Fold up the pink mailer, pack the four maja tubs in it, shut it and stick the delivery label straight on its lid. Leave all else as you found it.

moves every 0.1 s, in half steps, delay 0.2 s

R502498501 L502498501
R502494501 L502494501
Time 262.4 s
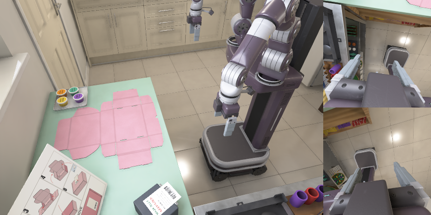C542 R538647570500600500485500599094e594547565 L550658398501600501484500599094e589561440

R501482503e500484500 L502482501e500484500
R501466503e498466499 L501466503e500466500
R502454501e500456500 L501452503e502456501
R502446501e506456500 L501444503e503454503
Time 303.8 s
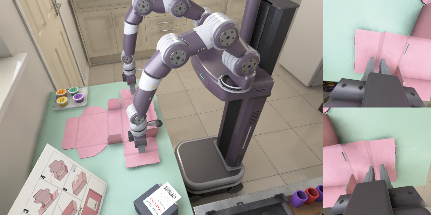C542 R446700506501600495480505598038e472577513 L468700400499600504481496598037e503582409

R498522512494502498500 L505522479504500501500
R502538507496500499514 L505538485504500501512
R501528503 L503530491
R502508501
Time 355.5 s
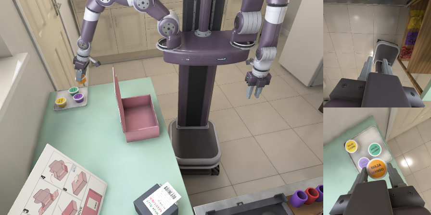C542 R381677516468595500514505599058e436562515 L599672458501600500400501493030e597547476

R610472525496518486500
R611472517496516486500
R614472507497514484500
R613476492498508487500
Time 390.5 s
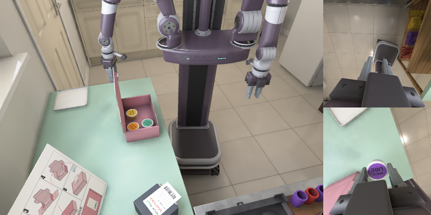C542 R425675511498600500512500599059e455552512 L599672458501600500400501493030e597547476

R584486440499476497500
R573494422499464497500
R564500412499458497500
R557506408498454499500
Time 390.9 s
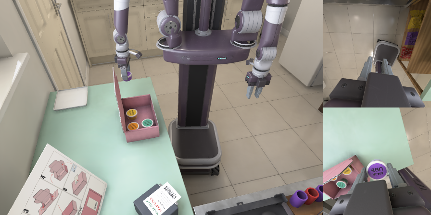C542 R444671501499600501501499600059e466547504 L600672458500600500400500493030e597547476

R555514407496454501500
R555520409493454502500
R553528413492458504500e528528442 Le501500498
R548536421492464504500
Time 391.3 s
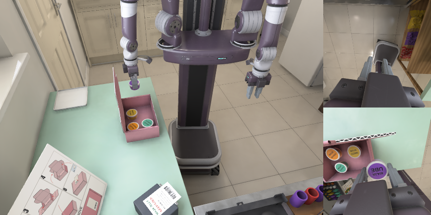C542 R456674482498600500468499595059e471549490 L599672458500600500400500493030e597547476

R539546442495472502500
R530548462495480502500
R518532479
Re515514512
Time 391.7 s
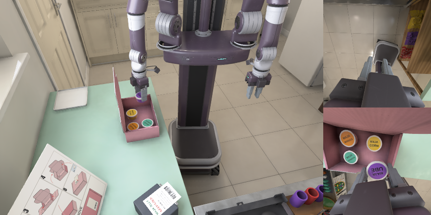C542 R465684466496600495445502584059e474557479 L599672457500600500400500493030e597547476

Re514504522
hold
R500498500500498500500
R500500500
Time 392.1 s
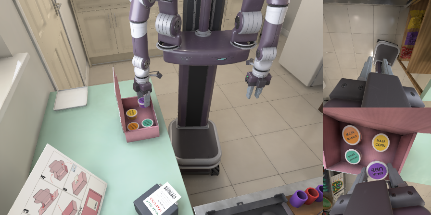C542 R466685465496600494444503583059e476559480 L600672458500600500400500493030e597547476

R499504502
R501524503e484520480
R501546503e474542466
R499560502e473556461
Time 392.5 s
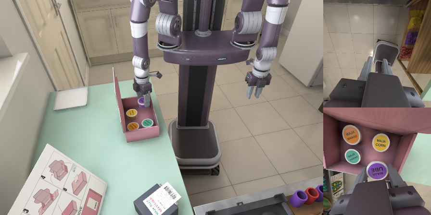C542 R466688465496600495444502583059e474561478 L600672458500600500400500493030e597547475

R499560502e480560472 Le499502502
R501548503
R501534503500500500512
R501516503
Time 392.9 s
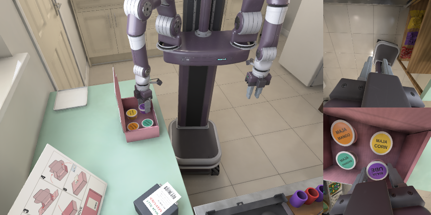C542 R465701466496600495444502583059e470573471 L599672457500600500400500493030e597547476

hold
hold
hold
hold
hold
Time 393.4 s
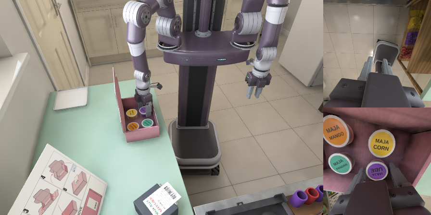C542 R465703466496600495444502583071e469575470 L599672457500600500400500493030e597547476

hold
R499500502
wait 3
R501468503
R502436501
R510424497500496500500
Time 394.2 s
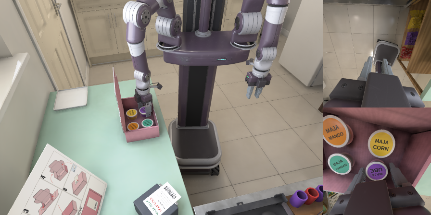C542 R465702466496600495444502583071e469573471 L599672457500600500400500493030e597547476

R522428493500486500500
R541438486503464499500
R559448482504444499500
R568454481507432498500e552456484 Le499500502
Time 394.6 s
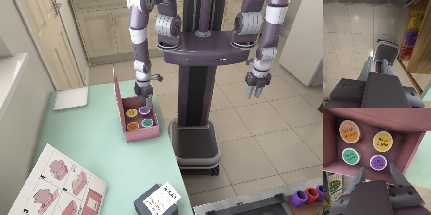C542 R468687464496600494437502578071e477559476 L599672458500600500400500493030e597547476

R572456482507430498478
R571456484507432498500
R567460485507436498460
R556472490505454498473
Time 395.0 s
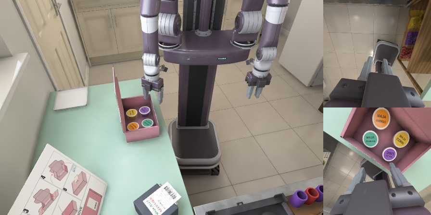C542 R482676460499600498408500539056e489549474 L600672458500600501400500493030e597547476

R543482492501472498469
R523492495
R509496499501496498500
hold
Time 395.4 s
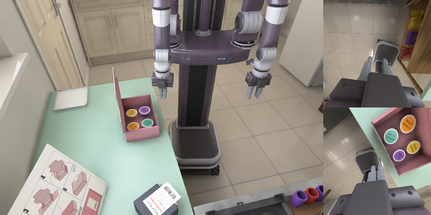C542 R493671457499600500401499510000e495545473 L600672457500600500400500493030e597547476

hold
R499500502
hold
hold
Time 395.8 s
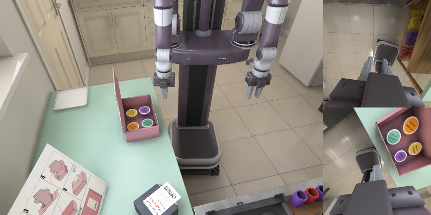C542 R493671457500600501400500510000e495545473 L600672457500600500400500493030e597547476

hold
B500500499
B501502493
B502504485
B504507478
